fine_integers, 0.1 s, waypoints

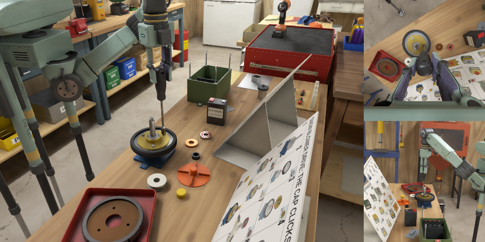R 630 -102 281, 0 1 -100, 66 75 1, 31. Base. Camera 856 -794 570, -20 83 -53, 98 22 -2
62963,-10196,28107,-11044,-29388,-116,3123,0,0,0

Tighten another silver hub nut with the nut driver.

63045,-10254,28407,-11652,-29063,-150,2195,11,38,1
